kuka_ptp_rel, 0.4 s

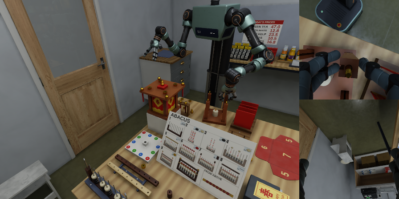R joints 16 0 125 0 -107 -90, 542 -238 378, 56 0 -83, 0 100 0, 126, tips 0 -75 146, 12 74 147, -12 74 147. L joints -10 39 100 52 -102 -47, 308 376 136, -27 -20 -94, -58 81 -1, 28, tips 0 23 146, 12 -22 147, -12 -23 147. Torso joints 935. Base. Camera 1302 938 795, -45 -73 -52, -82 56 -8

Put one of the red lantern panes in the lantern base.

L: PTP_REL {A1 0.34, A2 -0.24, A3 -0.27, A4 -0.24, A5 -0.19, A6 -0.17}
L: GRIP(28.3)
